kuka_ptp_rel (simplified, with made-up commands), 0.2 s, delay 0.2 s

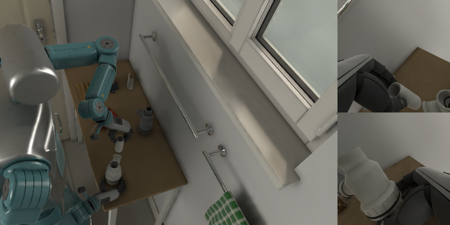R joints -20 19 -27 104 21 5 62, 337 -59 780, 35 88 -31, 93 -37 0, 51, tips 15 12 124, 21 78 125, 4 79 126. L joints 97 14 -97 130 52 -100 113, 368 6 987, 0 0 -100, -100 4 0, 23, tips 16 -28 124, 19 -68 125, 4 -65 125. Torso joints 314. Base. Camera 184 -605 1949, 34 56 -76, 93 -31 19

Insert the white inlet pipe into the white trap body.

R: GRIP(36.5)
L: PTP_REL {A1 -0.68, A2 -2.48, A3 -0.74, A4 -0.82, A5 -1.69, A6 1.15, A7 -1.32}
L: GRIP(7.8)
